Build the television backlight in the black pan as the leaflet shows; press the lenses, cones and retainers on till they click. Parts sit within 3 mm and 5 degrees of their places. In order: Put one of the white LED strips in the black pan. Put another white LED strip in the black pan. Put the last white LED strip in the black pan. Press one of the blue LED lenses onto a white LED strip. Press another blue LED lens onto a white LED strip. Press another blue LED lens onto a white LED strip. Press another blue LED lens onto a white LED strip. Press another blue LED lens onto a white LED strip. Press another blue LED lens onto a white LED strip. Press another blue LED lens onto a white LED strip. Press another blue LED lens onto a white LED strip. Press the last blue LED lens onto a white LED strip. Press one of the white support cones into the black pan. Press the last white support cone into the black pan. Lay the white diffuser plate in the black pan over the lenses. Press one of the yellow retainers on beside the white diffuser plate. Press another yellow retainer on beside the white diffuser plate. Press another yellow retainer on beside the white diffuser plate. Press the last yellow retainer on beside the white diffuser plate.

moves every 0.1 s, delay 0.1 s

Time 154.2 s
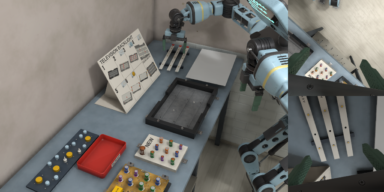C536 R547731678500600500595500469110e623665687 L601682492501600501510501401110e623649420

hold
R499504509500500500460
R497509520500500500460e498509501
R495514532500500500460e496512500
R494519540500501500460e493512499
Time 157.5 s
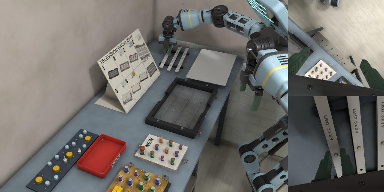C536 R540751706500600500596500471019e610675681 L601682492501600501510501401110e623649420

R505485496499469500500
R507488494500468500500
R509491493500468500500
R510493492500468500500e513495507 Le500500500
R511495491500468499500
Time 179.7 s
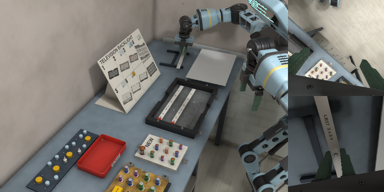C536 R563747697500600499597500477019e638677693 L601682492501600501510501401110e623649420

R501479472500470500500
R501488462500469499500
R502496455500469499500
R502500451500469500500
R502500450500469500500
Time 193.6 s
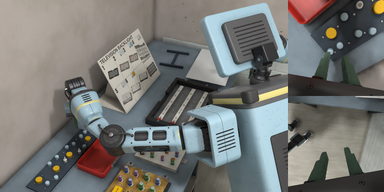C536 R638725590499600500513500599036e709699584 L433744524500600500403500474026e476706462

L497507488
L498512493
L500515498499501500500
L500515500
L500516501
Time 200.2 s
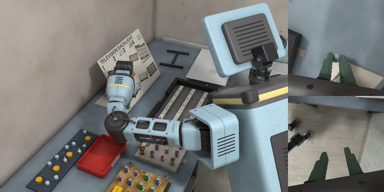C536 R638725590499600500513500599036e709699584 L485741557500600500403500526016e480705481

L542501535e515493536
L542500535e517491535
L542499534
L542500533
L541500534
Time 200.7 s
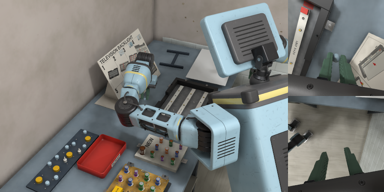C536 R638725590499600500513500599036e709699584 L508740575500600500403500526016e489702501

L542500534
L542500534
L542500534e537493534
L542500534e540491532
L541501534e543492529
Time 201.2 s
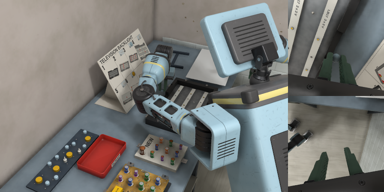C536 R638725590499600500513500599036e709699584 L531740593500600500403500526016e506701521

L539504531e545493527
L529508524
L518511515
L508509507
hold
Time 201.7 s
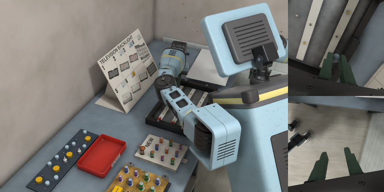C536 R638725590499600500513500599036e709699584 L549743608500600500403500526016e527698534

hold
hold
L506506502
L511512504
L509515503
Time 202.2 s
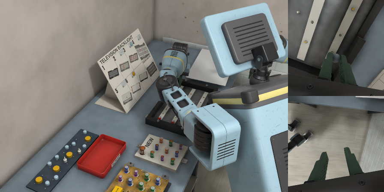C536 R638725590499600500513500599036e709699584 L551746609500600500403500526016e529699534

L503514502
L501513500
L500511500
L500510500
L500509500
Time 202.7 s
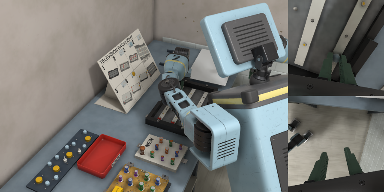C536 R638725590499600500513500599036e709699584 L553753609500600500403500526016e531703535

L500513500
L500516500
hold
hold
L499511500
L499506500
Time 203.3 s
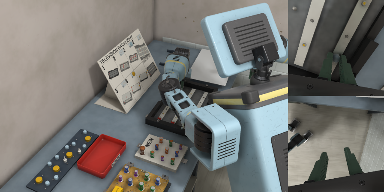C536 R638725590499600500512500599036e709699584 L553753609500600501403500526016e531703535

L499502500
L500498500
L500497500
hold
hold
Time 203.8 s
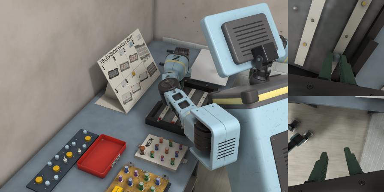C536 R638725590499600500513500599036e709699584 L553752609500600500403500526016e531703535

hold
L500501500
L499502500
hold
L500501499
hold
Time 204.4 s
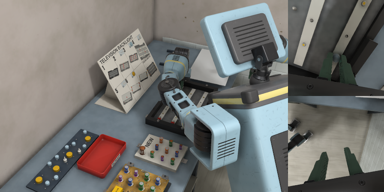C536 R638725590499600500513500599036e709699584 L552753609500600500403500526016e531703535

hold
L500500500500500500510
hold
hold
hold
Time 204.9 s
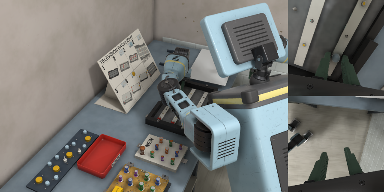C536 R638725590499600500513500599036e709699584 L552753609500600500403500526026e531703534

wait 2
L500498500
L500488500
L498477498
L488472489
L476473479e464491486
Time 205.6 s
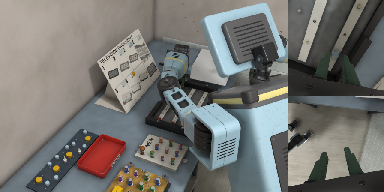C536 R638725590499600500513500599036e709699584 L552746608500600501403500526026e530701535

L465483471e454497478
L461494466e452505472
L459501464e454509468
L459500463e458507466
L459500463e462505465
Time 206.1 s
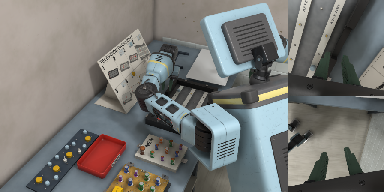C536 R638725590499600500513500599036e709699584 L532740592500600501403499526026e507701522

L459500464e466504464
L458501464e469503463
L458500465e472501462
L458500466
L457500466
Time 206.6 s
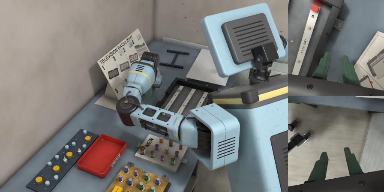C536 R638725590499600500513500599036e709699584 L509740572500600501403500526026e489703501

L456500467
L456499468
L455500469
L454500470e489494466
L454500471
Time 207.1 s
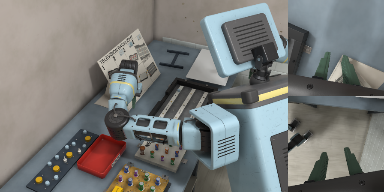C536 R638725590499600500513500599036e709699584 L485740555500600501403500526026e479703481

L453500471
L453500472
L452500473
L452500474
L452500474
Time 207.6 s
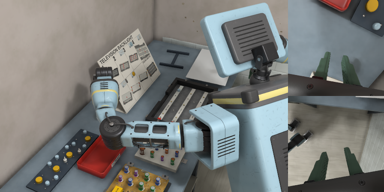C536 R638725590499600500513500599036e709699584 L459740540500600500403500526026e476700466

L453501474e499495488
L456502475e499494492
L466506481
L479510488
L490508495
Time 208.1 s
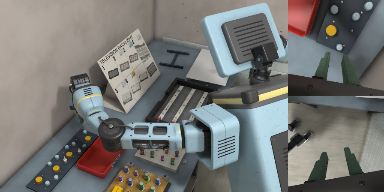C536 R638725590499600500513500599036e709699584 L437742528501600500403501526026e475698461

hold
hold
hold
hold
L500500500
L500505500
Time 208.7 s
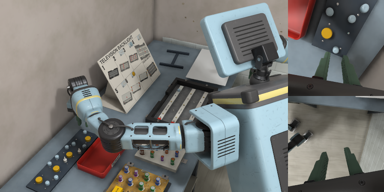C536 R638725590499600500513500599036e709699584 L436744527500600500403500526026e475699461

L500513500
L501518501500500501500
L501519501
L500517500
L500515500
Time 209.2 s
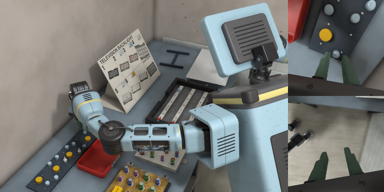C536 R638725590499600500513500599036e709699584 L436751527500600500403499526026e475701460

L500510500
L500505500
hold
hold
hold
L500500500500500500474
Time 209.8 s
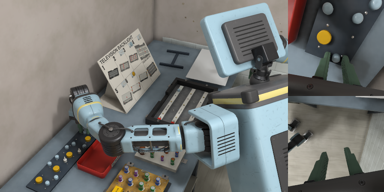C536 R638725590499600500513500599036e709699584 L436755527500600500403500526026e475703460

hold
hold
hold
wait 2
L500493500
L500482500
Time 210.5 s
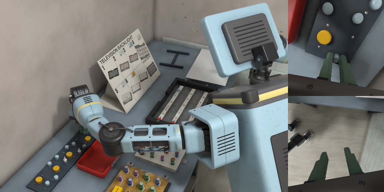C536 R638725590499600500513500599036e709699584 L436755527500600500403500526015e475703460

L507472504
L518467511
L530472518
L540485523e500497509
L546496526499500499500e501499511
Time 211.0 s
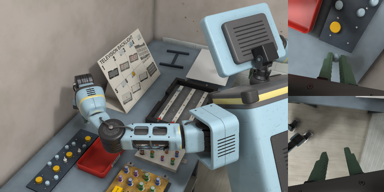C536 R638725590499600500513500599036e709699584 L443741532499600501403499526015e475700461

L548500527e502503514
L548501528e503505518
L547501527e503503520
L548501527
L548500528
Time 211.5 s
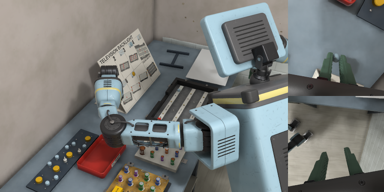C536 R638725590499600500513500599036e709699584 L469740546499600500403499526015e476700470

L547500528
L547500527
L547500527
L548500527e513501532
L548500527e515500532
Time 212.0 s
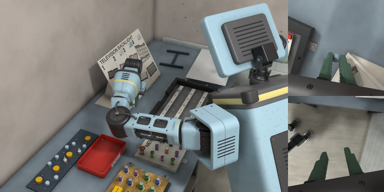C536 R638725590499600500513500599036e709700584 L495740560499600500403499526015e481703486

L547500527500500499500e518501534
L547500528e520496535
L548500527e521491534
L548500527e524493533
L547500527e527497532
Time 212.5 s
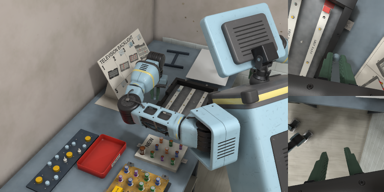C536 R638725590499600500513500599036e709699584 L521740575500600499403500526015e491701505

L547500527e531498533
L547501527e533497531
L547500527e536497530
L547499527
L547501526501500500500
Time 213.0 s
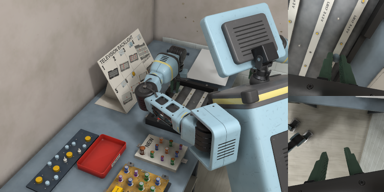C536 R638725590499600500512500599036e709699584 L546740589500600499403500526015e508699523

L546504526
L537509521
L523514514
L511514507
L504508502
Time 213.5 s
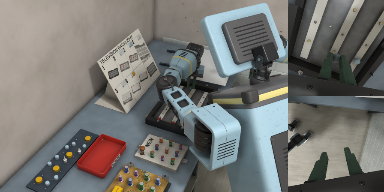C536 R638725590499600500513500599036e709699584 L568744601500600500403500526015e529700534

hold
hold
hold
L499508500
L498516500
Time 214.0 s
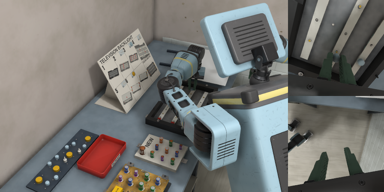C536 R638725590499600500513500599036e709699584 L569746602500600500403500526015e530701535

L498518500
L499514501
L500511500
L501510500e500501500
L500512499
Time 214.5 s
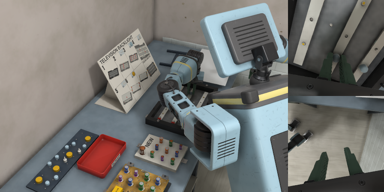C536 R638725590499600500513500599036e709699584 L568753602500600501403500526015e530704534

L500516499
hold
L500516500
hold
hold
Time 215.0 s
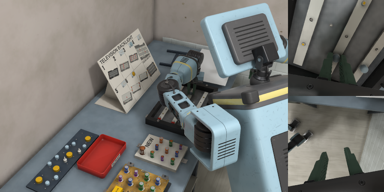C536 R638725590499600500513500599036e709700584 L568753602500600501403500526015e530704534

L500511500
L500506500
L500502499
L500498499
L500497500
hold
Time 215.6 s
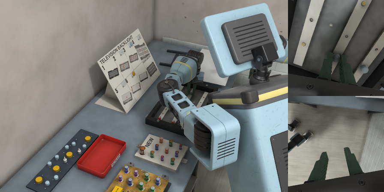C536 R638725590499600500513500599036e709700584 L568753602500600500403500526015e529704534

hold
hold
L500501500
L499502500
hold
hold
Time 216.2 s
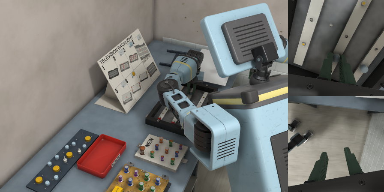C536 R638725590499600500513500599036e709699584 L568753602500600500403500526015e529704534

hold
L500501500500500500510
hold
hold
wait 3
L500493500
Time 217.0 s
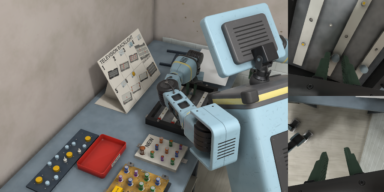C536 R638725590499600500513500599036e709699584 L568753602500600500403500526025e529704534

L500482500
L493473495
L482471485
L469478477
L461489471e456498477
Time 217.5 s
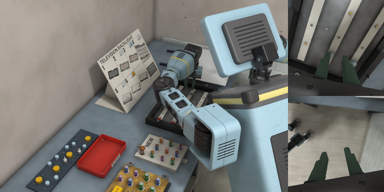C536 R638725590499600500513500599036e709699584 L563742598500600501403500526025e525700532

L458498468
L458500467
L458501467
L457500467
L457500468e466501463
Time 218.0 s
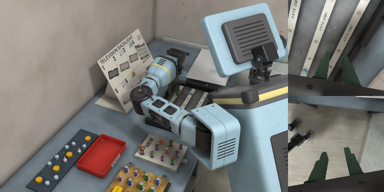C536 R638725590499600500513500599036e709699584 L540740580500600501403500526025e501701517

L457500468e469499462
L457500467e472499461
L457500467e475500460
L457500468e478499459
L457500468e481499459
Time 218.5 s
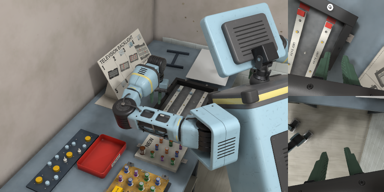C536 R638725590499600500513500599036e709699584 L516740563500600500403500526025e485702496

L457500467e483497457
L457501467
L457500467
L458500468
L457499468
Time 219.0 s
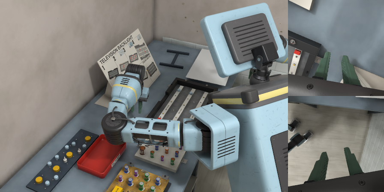C536 R638725590499600500513500599036e709699584 L493740545500600500403500526025e477701472

L457500467
L457500467
L457500467500500501500
L457500467
L457499467
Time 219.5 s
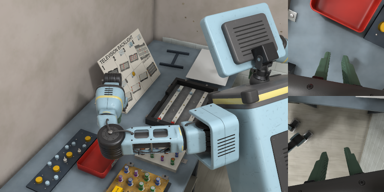C536 R638725590499600500513500599036e709699584 L470740528500600500403500526025e475698452

L457500468
L457500468
L458501468
L459505468
L467510474
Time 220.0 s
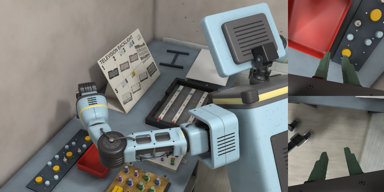C536 R638725590499600500513500599036e709699584 L446741510501600500403501526025e476696440

L480516484
L491516493
hold
hold
hold
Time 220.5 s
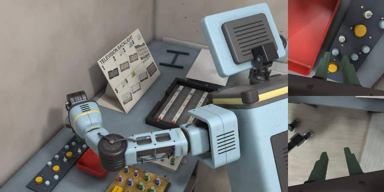C536 R638725590499600500513500599036e709699584 L439747504501600500403500526025e477696437

L500500500
L500502500
L501510501
L502517501500500501500
L501519501
L500516500
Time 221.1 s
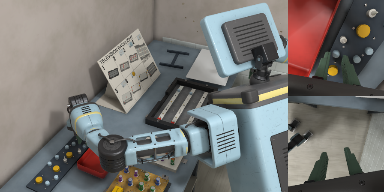C536 R638725590499600500513500599036e709699584 L439752505500600500403500526025e477696436

L500510500
hold
hold
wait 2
L500500500500500500475
hold
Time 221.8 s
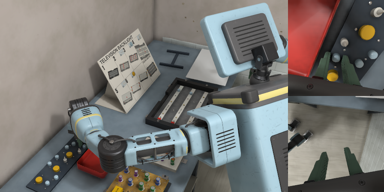C536 R638725590499600500513500599036e709699584 L439755505500600500403500526025e477697436

hold
hold
hold
hold
L500498500
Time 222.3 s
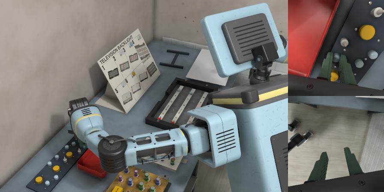C536 R638725590499600500513500599036e709699584 L439755505500600500403500526016e477697436

L500488500
L502477501
L511469506
L521467513e498493503
L533478521500500499500
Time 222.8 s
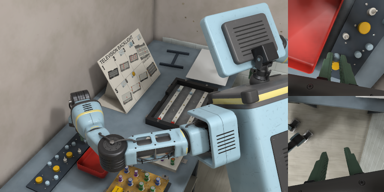C536 R638725590499600500513500599036e709699584 L442745506499600500403499526016e477696436

L541490527
L545499529
L546501529
L546501529
L545500528e497502525
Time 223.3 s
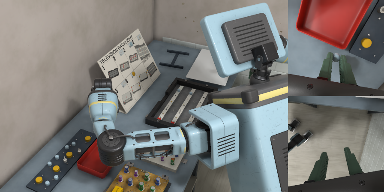C536 R638725590499600500513500599036e709699584 L465740520499600500403499526016e476696443

L545500528
L545500529
L546500529
L546500529500500499500
L545500528
